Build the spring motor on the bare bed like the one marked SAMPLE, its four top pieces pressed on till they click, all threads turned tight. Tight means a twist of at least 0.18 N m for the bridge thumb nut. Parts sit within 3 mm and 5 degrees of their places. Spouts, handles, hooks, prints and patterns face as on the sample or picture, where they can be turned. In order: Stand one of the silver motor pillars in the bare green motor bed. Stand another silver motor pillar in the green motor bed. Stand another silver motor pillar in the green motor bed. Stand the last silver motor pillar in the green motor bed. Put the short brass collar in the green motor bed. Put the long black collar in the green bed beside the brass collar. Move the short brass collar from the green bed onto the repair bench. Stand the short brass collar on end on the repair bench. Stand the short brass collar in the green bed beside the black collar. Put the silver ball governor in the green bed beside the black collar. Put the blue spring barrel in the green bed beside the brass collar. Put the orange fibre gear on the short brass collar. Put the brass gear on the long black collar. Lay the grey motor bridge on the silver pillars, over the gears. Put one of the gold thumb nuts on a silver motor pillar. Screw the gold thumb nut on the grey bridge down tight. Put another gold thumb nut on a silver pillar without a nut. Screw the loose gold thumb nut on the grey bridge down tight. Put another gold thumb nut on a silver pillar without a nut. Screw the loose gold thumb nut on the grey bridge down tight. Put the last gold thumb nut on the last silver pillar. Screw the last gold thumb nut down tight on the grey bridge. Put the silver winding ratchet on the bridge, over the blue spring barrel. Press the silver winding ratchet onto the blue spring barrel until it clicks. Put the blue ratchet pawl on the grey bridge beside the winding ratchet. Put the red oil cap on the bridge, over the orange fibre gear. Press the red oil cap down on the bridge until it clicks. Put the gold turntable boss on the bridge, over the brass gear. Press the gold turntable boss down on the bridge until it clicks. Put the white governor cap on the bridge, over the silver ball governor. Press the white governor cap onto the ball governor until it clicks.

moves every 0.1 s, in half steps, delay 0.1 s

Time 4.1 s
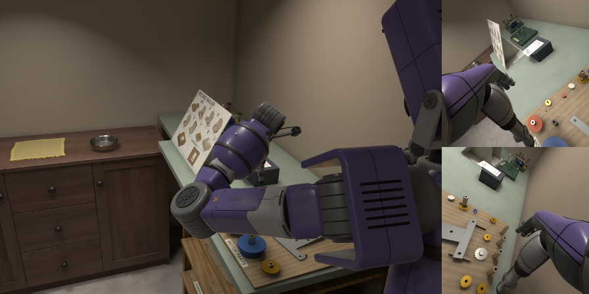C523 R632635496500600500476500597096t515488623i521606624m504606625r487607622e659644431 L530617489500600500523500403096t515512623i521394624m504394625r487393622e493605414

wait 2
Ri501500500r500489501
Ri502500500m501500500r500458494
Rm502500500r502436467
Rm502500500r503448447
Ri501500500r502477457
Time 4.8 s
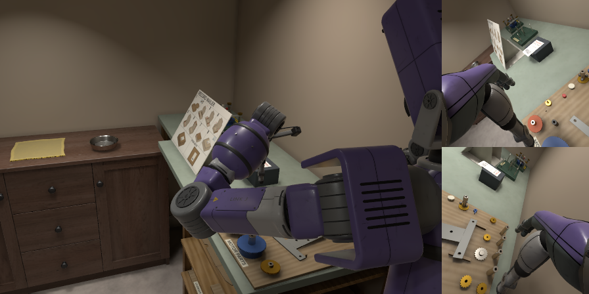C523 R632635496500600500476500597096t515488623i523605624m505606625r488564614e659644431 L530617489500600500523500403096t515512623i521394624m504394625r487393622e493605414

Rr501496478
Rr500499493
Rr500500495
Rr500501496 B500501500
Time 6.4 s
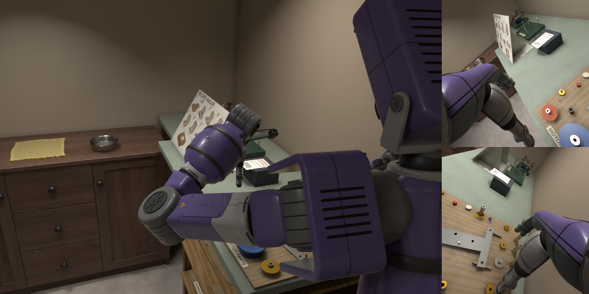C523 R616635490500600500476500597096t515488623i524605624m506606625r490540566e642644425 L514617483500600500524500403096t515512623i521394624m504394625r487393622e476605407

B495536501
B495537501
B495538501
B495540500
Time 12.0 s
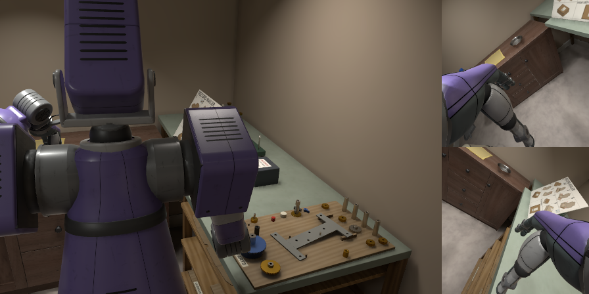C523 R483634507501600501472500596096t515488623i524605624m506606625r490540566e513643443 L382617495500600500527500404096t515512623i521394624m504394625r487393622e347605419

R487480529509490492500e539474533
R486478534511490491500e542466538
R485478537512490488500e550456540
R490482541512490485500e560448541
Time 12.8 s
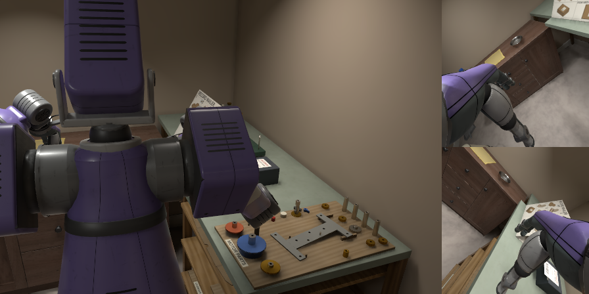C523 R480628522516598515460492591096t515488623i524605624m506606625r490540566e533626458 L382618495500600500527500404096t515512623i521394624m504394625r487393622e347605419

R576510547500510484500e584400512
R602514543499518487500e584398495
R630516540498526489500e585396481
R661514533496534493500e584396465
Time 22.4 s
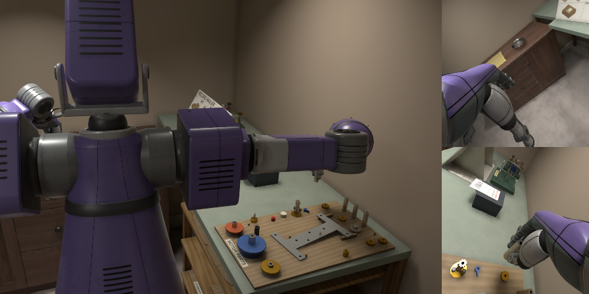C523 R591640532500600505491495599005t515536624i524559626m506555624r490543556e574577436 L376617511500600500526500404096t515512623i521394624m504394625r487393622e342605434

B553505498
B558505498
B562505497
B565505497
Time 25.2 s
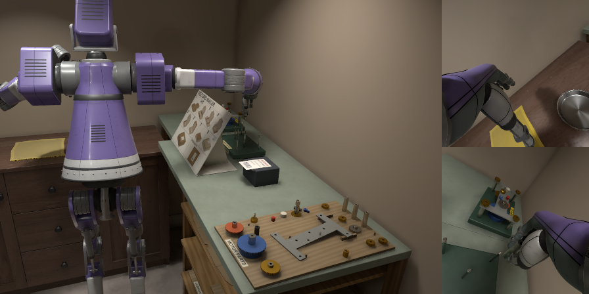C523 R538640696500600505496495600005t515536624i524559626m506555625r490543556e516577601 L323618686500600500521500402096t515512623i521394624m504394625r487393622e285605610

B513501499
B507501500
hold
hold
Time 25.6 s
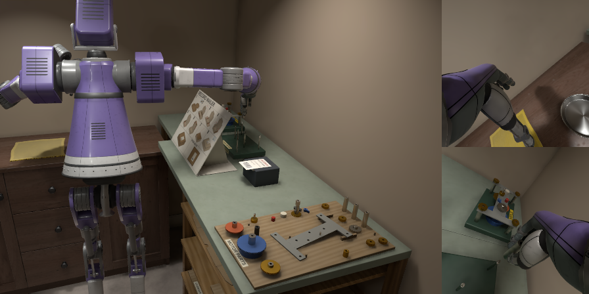C523 R537640700500600504496496600005t515536624i524559626m506555625r490543556e514577606 L322618691500600500521500402096t515512623i521394624m504394625r487393622e283605616

hold
hold
hold
hold
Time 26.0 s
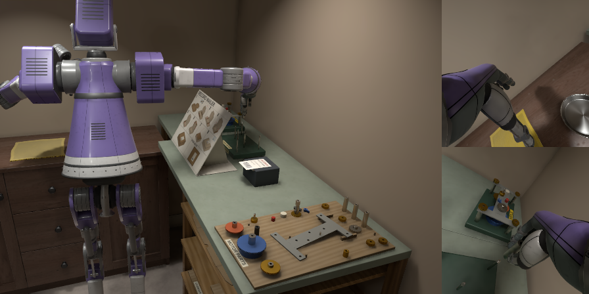C523 R537640700500600505496495600005t515536624i524559626m506555625r490543556e514577606 L322617690500600500521500402096t515512623i521394624m504394625r487393622e283605616

hold
R499500498m499500500
R497508495
R494514490
R495514491
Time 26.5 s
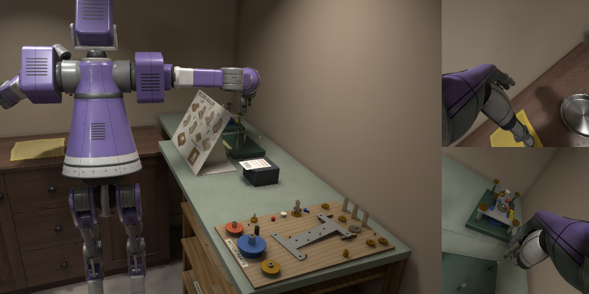C523 R537640699500600505496495600005t515536624i524559626m505555625r490543556e514577606 L322617690500600500521500402096t515512623i521394624m504394625r487393622e283605616

R498510497
hold
hold
R500500500
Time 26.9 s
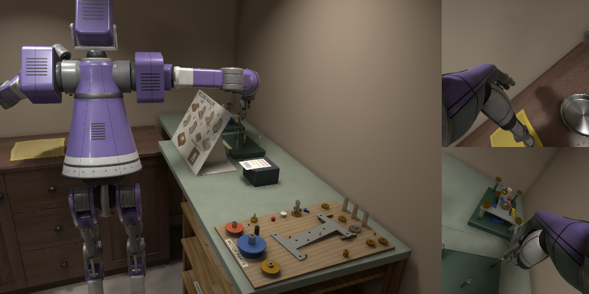C523 R536643698500600505496495600005t515536624i524559626m505555625r490543556e514577605 L322617690500600500521500402096t515512623i521394624m504394625r487393622e283605616

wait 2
R500504500498500501500
R498508501496500500500
R498512501
R500512500
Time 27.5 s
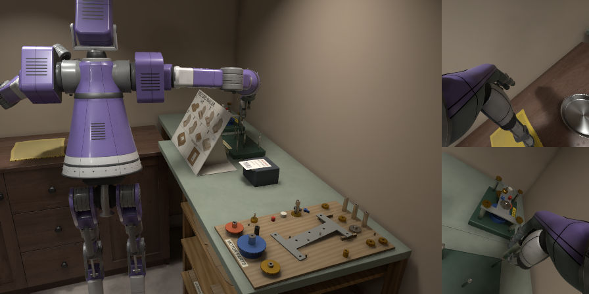C523 R536643698500600503496497600005t515536624i524559626m505555625r490543556e514577606 L322617690500600500521500402096t515512623i521394624m504394625r487393622e283605616

R502512499
R502510499
hold
hold
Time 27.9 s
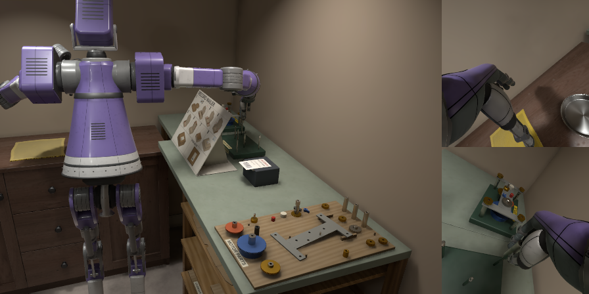C523 R536646698500600503496497600005t515536624i524559626m505555625r490543556e514577607 L322617690500600500521500402096t515512623i521394624m504394625r487393622e283605616

hold
R500516500
R500534500
R498544501
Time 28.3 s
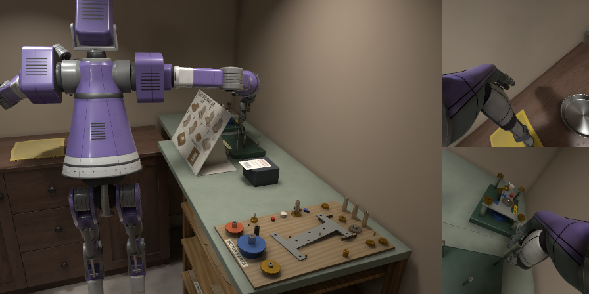C523 R536647698500600503496497600005t515536624i524559626m505555625r490543556e514577608 L322617690500600500521500402096t515512623i521394624m504394625r487393622e283605616

R500544500t502513496i497486495m501500500
R498544501
R498546501
R500542500
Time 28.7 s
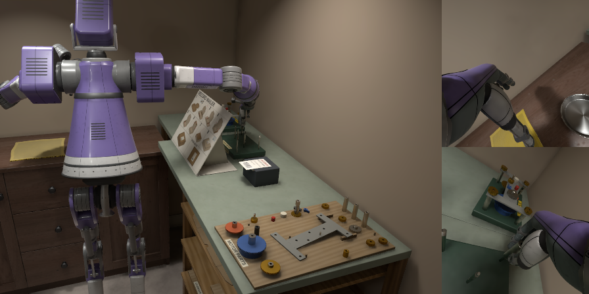C523 R536656698500600503496497600005t513536624i524558626m506555625r490543556e513578611 L322617690500600500521500402096t515512623i521394624m504394625r487393622e283605616

R500536500t505514495i498488495
R500520500
hold
R500500500
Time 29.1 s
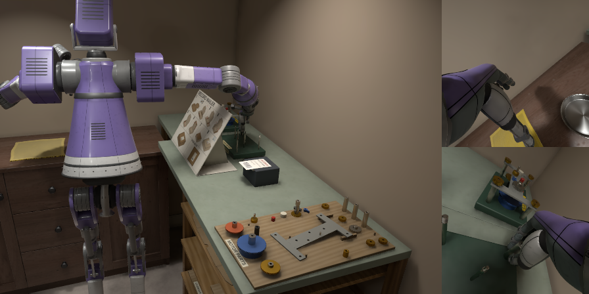C523 R536663698500600503496497600005t513536624i525557626m506556625r490543556e512579615 L322617690500600500521500402096t515512623i521394624m504394625r487393622e283605616

hold
hold
Rt504510497i497491497
Rt501503499i499497499
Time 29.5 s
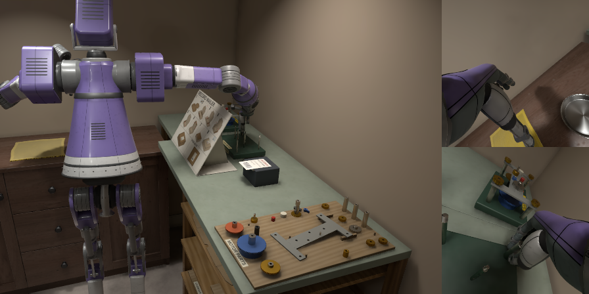C523 R536663698500600503496497600005t513536624i525557626m506556625r490543556e512579615 L322617690500600500521500402096t515512623i521394624m504394625r487393622e283605616

Rt500499500i500501500m500501500
Rt500499500m500502500
Rt500499500i500502500m500503500
Rt500498500i500502500m500503500
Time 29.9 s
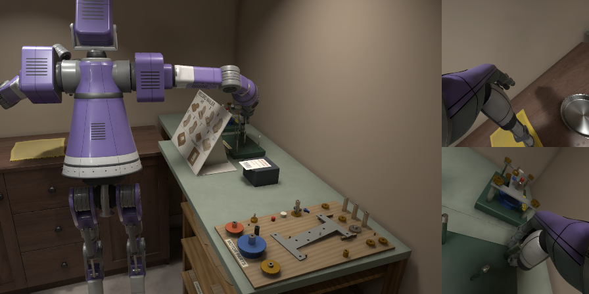C523 R536663698500600503496497600009t513534624i525559626m506557625r490543556e512579615 L322617690500600500521500402096t515512623i521394624m504394625r487393622e283605616

Rt501495500i500506500m500507500r500499502
Rt501494500r500499505
Rt502497500i499504499r500499505
Rr500499505
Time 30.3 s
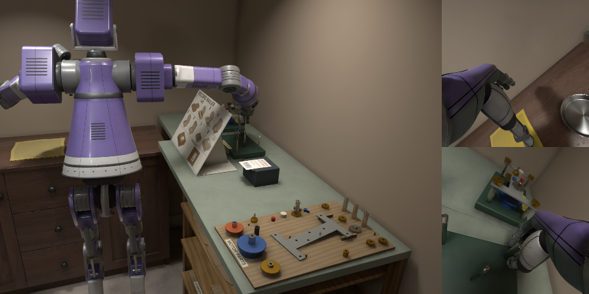C523 R536663698500600503496497600020t514529624i525565626m506564625r490542559e512579615 L322617690500600500521500402096t515512623i521394624m504394625r487393622e283605616

R500498500t501500500m500501501r500499505
R500480500m500501500r500499504
R499456498m500501500r500499503
R504424491
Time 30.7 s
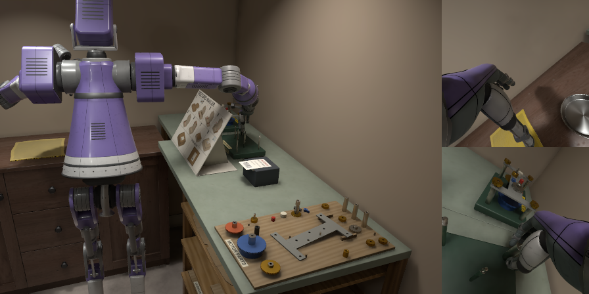C523 R536661698500600503496497600021t515528624i524565625m506565625r490541565e513579615 L322617690500600500521500402096t515512623i521394624m504394625r487393622e283605616

R512404478501502502500
R530414446500518500500e511490418
R547444415498536501500e506488403
R558476392498546501500
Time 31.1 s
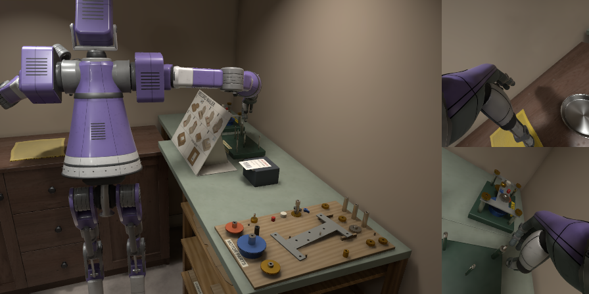C523 R540644691500600503504497600022t515528624i524565625m506565625r490540566e515576603 L322617690500600500521500402096t515512623i521394624m504394625r487393622e283605616

R563500384500546500500
R562510387500544500500
R564512383500546500500
R563512384500546500500e484476435
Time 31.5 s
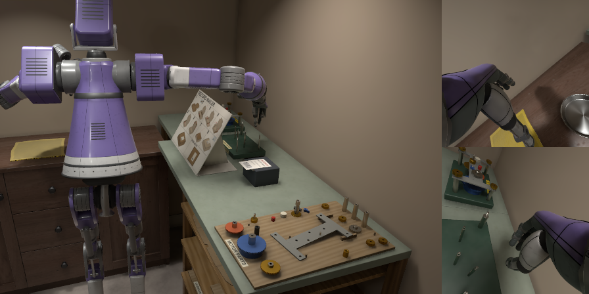C523 R553644668501600503536497593022t515528624i524565625m506565625r490540566e514572583 L322617690500600500521500402096t515512623i521394624m504394625r487393622e283605616

R562512382498546501500e483480442
R559512389498542501500
R554512401500538500500
R538522432500526500500
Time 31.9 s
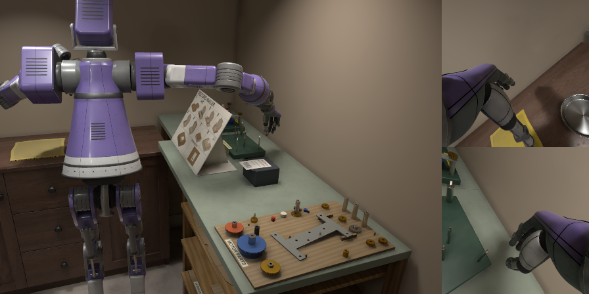C523 R565646645501600502563498578022t515528624i524565625m506565625r490540566e511567571 L322617690500600500521500402096t515512623i521394624m504394625r487393622e283605616

R522528463500516500500
R507522489
hold
hold
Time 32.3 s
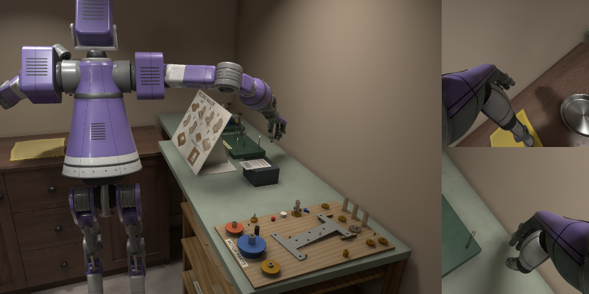C523 R569650638501600502570497571022t515528624i524565625m506565625r490540566e510567569 L322617690500600500521500402096t515512623i521394624m504394625r487393622e283605616

hold
B496500500
B484500499
B467499498
B453499497
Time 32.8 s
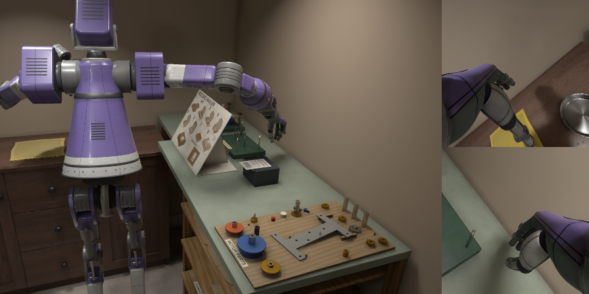C523 R569650637502600502570498571022t515528624i524565625m506565625r490540566e510567567 L322618690500600500521500402096t515512623i521394624m504394625r487393622e284605614

B445499497
B446499497
B454499498
B469499499
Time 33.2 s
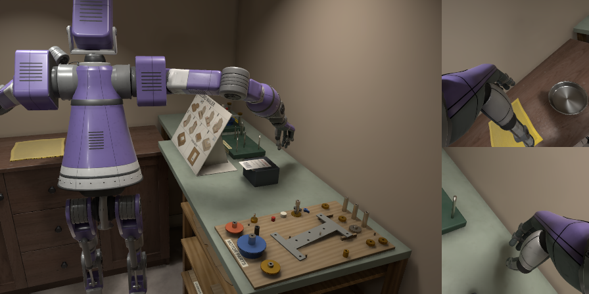C523 R575650616502600502571497571022t515528624i524565625m506565625r490540566e515567546 L328617671500600500520500402096t515512623i521394624m504394625r487393622e289605595

B486500499
R498502508 B492499499
B486498499
B472495499
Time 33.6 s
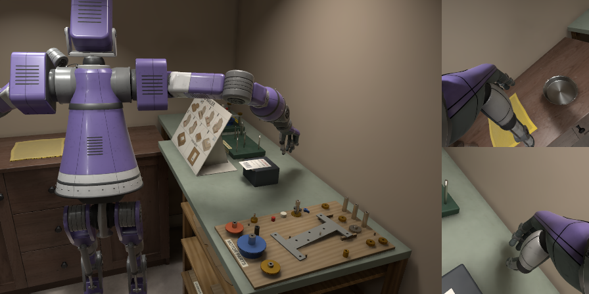C523 R577650604502600502571497570022t515528624i524565625m506565625r490540566e517567536 L331617660500600500520500402096t515512623i521394624m504394625r487393622e291605586

B458494498
B448492497
B441491496
B436490496
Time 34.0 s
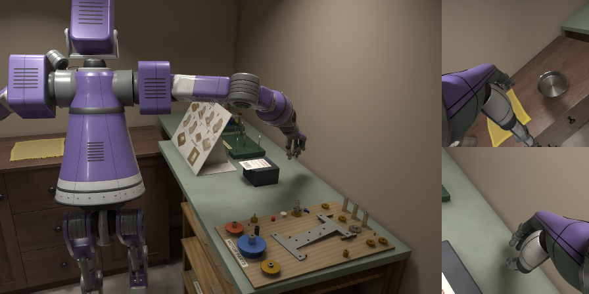C523 R582650592502600502571498570022t515528624i524565625m506565625r490540566e522567522 L336617649500600500520500402096t515512623i521394624m504394625r487393622e297605573

B432490496
B432490496
B434490496
B439490496
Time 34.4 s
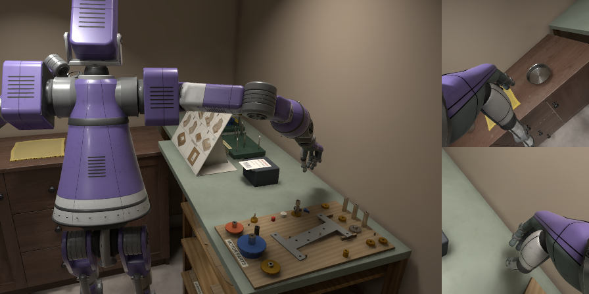C523 R593650561502600502572497569022t515528624i524565625m506565625r490540566e532567494 L347617621500600500518500402096t515512623i521394624m504394625r487393622e306605548

B446491497
B455493497
B466495498
B478497499
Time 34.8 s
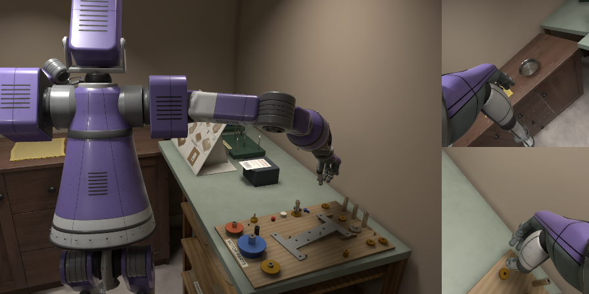C523 R601650537502600502573497568022t515528624i524565625m506565625r490540566e539567471 L357617599500600500517500402096t515512623i521394624m504394625r487393622e314605528

B489498500
hold
hold
hold
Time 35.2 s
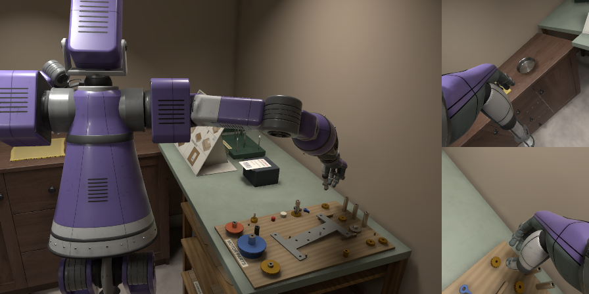C523 R603650531502600502573497568022t515528624i524565625m506565625r490540566e541567465 L359617594500600500517500402096t515512623i521394624m504394625r487393622e317605522

hold
hold
hold
hold
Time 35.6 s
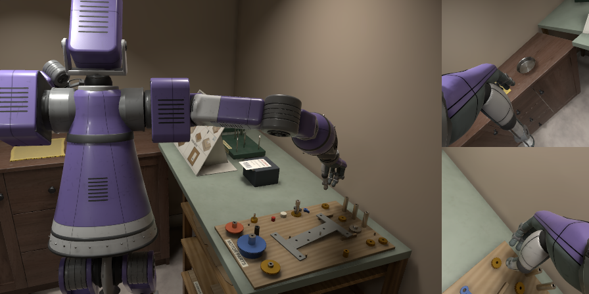C523 R603650532502600502573497568022t515528624i524565625m506565625r490540566e541567466 L358617594500600500517500402096t515512623i521394624m504394625r487393622e316605522

R516502483500508500500
R536504464500516500500
R564506435502528499500
R583508417501536497500
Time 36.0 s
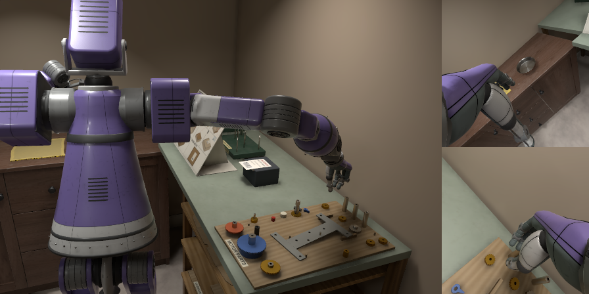C523 R608651527502600502578497563022t515528624i524565625m506565625r490540566e541568465 L358617594500600500517500402096t515512623i521394624m504394625r487393622e317605522

R592508409501540497500
R584508416501538497500
R565508434499530498500
R544504457499520498500
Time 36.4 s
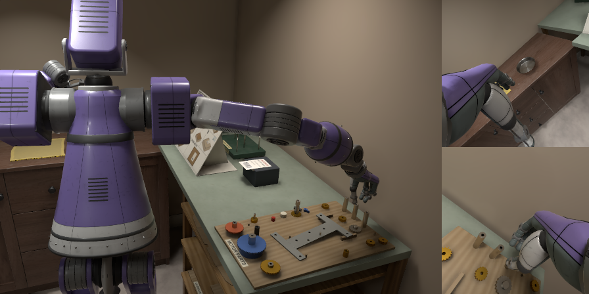C523 R625653509504600502592496540022t515528624i524565625m506565625r490540566e542573466 L358617594500600500517500402096t515512623i521394624m504394625r487393622e317605522

R522502479
hold
hold
hold
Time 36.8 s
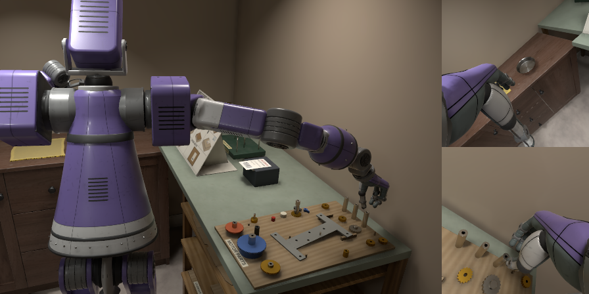C523 R629653505504600502594496534022t515528624i524565625m506565625r490540566e543577468 L358617594500600500517500402096t515512623i521394624m504394625r487393622e316605522

R501520502
R501540502
R501552502
R501552502
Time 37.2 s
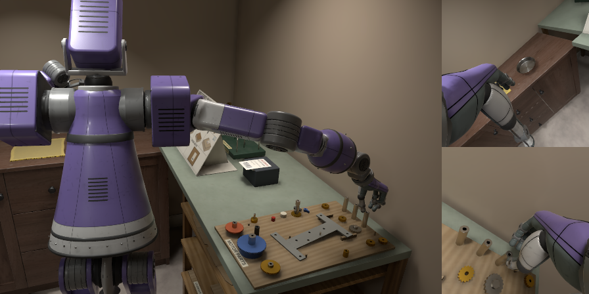C523 R629657505504600501594496535022t515528624i524565625m506565625r490540566e543579469 L358617594500600500517500402096t515512623i521394624m504394625r487393622e316605522

R500548500
R500542500
R500526500
hold
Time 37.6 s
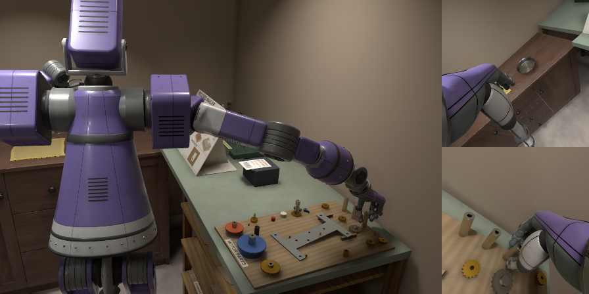C523 R629668506504600501594496535022t515528624i524565625m506565625r490540566e543587472 L358617594500600500517500402096t515512623i521394624m504394625r487393622e317605522

hold
Rt500503500i500499500m500498500
R500500500t500505500i500496500m500495500
hold
Rt500504500i500496500m500495500
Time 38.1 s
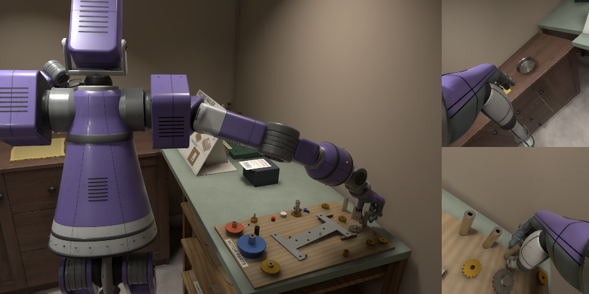C523 R630668506504600501594496535016t515532624i524563625m506562625r490540566e543588472 L358617594500600500517500402096t515512623i521394624m504394625r487393622e316605522

Rt500504500i500496500m500495500
Rt500504500i500496500m500495500
Rt500499500i500496500m500499500
Rt500503499i499500500m500498499
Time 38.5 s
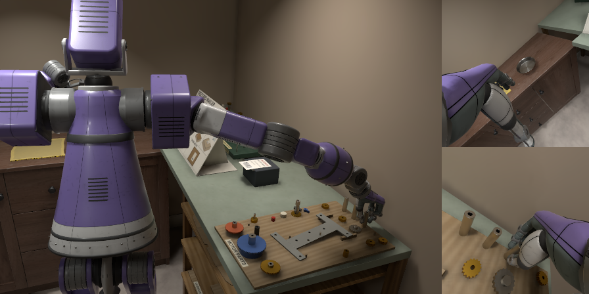C523 R630668506504600501594496535010t515534625i524559625m506558626r490540566e543588473 L358617594500600500517500402096t515512623i521394624m504394625r487393622e317605522

Rt501509497i499498499m500496498r500500499
Rt501515495i499496498m500494497r500500497
Rt501511497i499496499m500495498
Rr500500497
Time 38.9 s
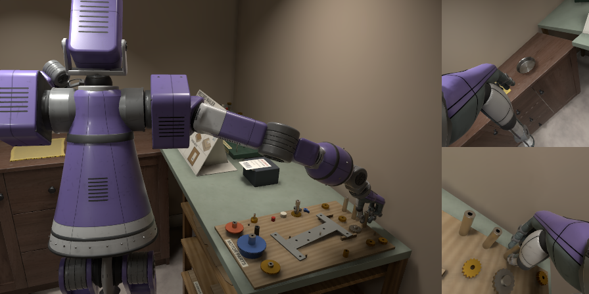C523 R630668506504600501594496535008t515535624i524559625m507558625r490540564e543588473 L358617594500600500517500402096t515512623i521394624m504394625r487393622e317605522

Ri499495498r500500497
Rt501510497
Rm499495498r500500497
R500496500t501511497r500501497
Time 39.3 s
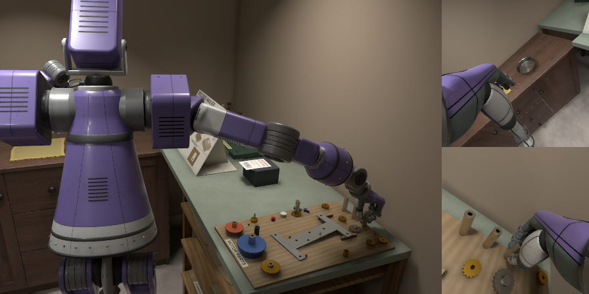C523 R630668506504600501594496535008t515535624i523559625m507558625r490540561e543588472 L358617594500600500517500402096t515512623i521394624m504394625r487393622e317605522

R500478500
R498454501m500495498r500501498
R493422507t501511496i499494498r500501498
R482402516500498500500t501511496i499493498
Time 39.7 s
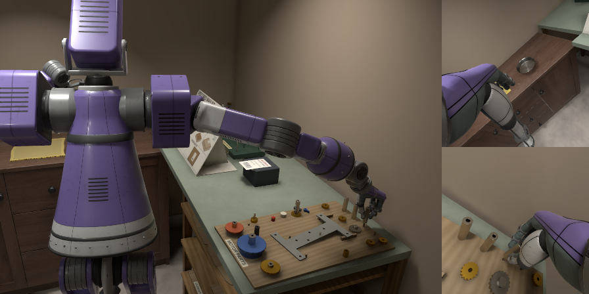C523 R629662506504600501594495535007t515536624i524560625m506557625r490542557e543584471 L359617594500600500517500402096t515512623i521394624m504394625r487393622e317605522

R464410534500480500500t501513496r500501499
R446434554500458500500t501512496i498492498m500495498
R431464568500444500500m500494497
R418482581501438502500t501512496i498491497
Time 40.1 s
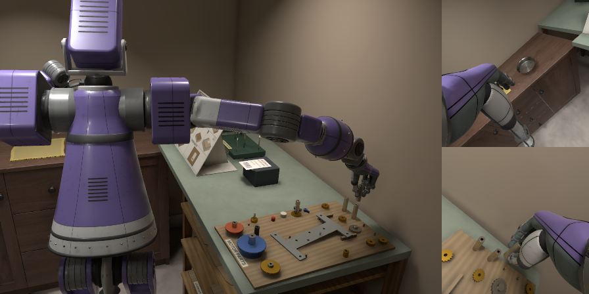C523 R621645514505600502586495552006t515537624i524560625m506557625r490543556e541571464 L358617594500600500517500402096t515512623i521394624m504394625r487393622e317605522

R414494586501438502500
R412496589501438502500
R409496593501436502500
R410494590500436500500
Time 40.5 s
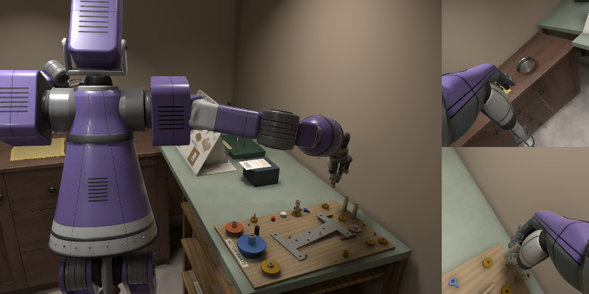C523 R604644531503600503556496583006t515537624i524560625m506556625r490543556e539574460 L358617594500600500517500402096t515512623i521394624m504394625r487393622e317605522

R410494590500438500500
R410494590501438502500
R410494590501438502500
R412494589501438502500m500496498
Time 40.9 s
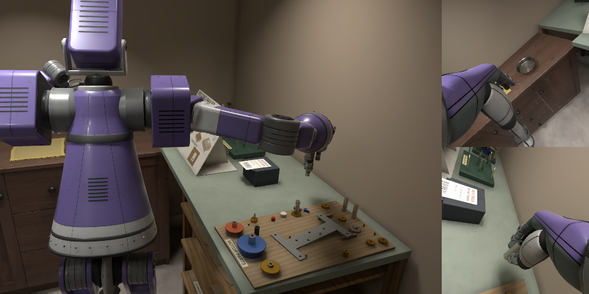C523 R585643549502600504515496599006t515537624i524560625m506556625r490543556e541579464 L358617594500600500517500402096t515512623i521394624m504394625r487393622e317605522

R410494590500438500500
R413494588500438500500
R413494588500438500500
R415494587498440501500
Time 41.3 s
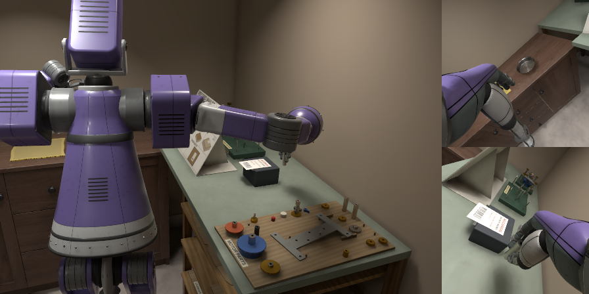C523 R567641568500600504471496596006t515537624i524560625m506556625r490543556e545582476 L358617594500600500517500402096t515512623i521394624m504394625r487393622e317605522

R412494589500440500500
R417494583500442500500
R427494573501450502500
R445496555501462502500
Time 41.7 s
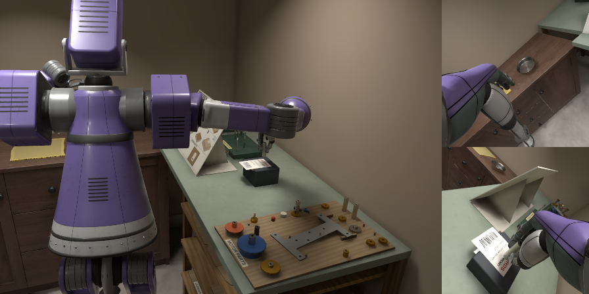C523 R549640585498600504434496575006t515537624i524560625m506556625r490543556e547581496 L358617594500600500517500402096t515512623i521394624m504394625r487393622e317605522

R466498533500476500500
R481498519500486500500
hold
hold
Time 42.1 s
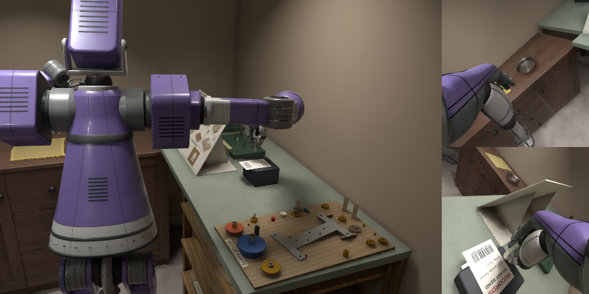C523 R543640592497600503423496564006t515537624i524560625m506556625r490543556e546578508 L358617594500600500517500402096t515512623i521394624m504394625r487393622e317605522

hold
R500500500 B503500500
B509501500
B518503500
B529505500
